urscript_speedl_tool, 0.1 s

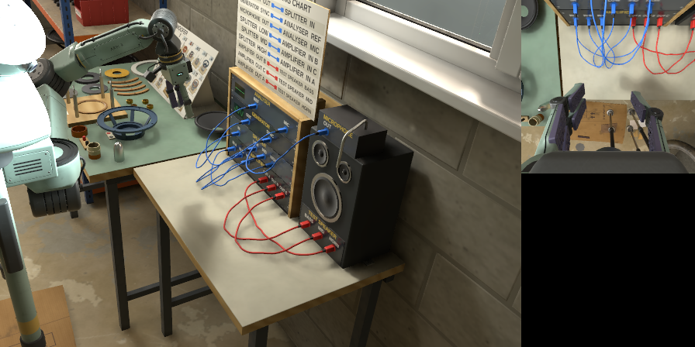R -179 646 1391, 19 97 12, 50 0 -86, 71. Base. Camera 954, 4 52 85, 100 -7 0

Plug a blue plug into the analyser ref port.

speedl(in_tool([-0.035, 0.000, -0.011, 0.00, 0.00, 0.00]), a=5)
rq_move(28)
set_base([0.000, 0.000, 0.00])
